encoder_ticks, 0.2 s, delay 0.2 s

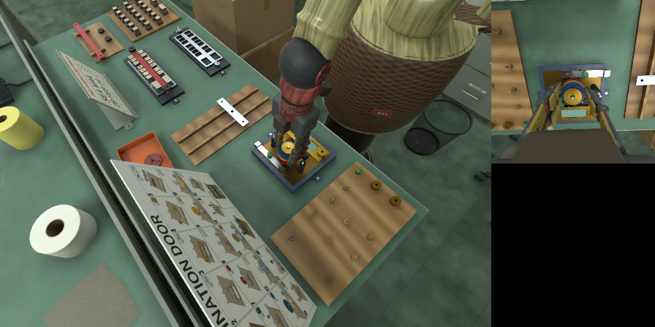R joints 33 14 38 100 0 27 3, 436 -267 72, -1 0 -100, -60 -80 0, 49. Torso joints 310. Base. Camera 784 -268 635, -44 -15 -88, -24 97 -4
2427,2210,2485,3187,2046,2361,2087,49,310,0,0,2048

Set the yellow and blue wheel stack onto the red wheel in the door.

2428,2221,2494,3182,2050,2341,2083,64,310,0,0,2048
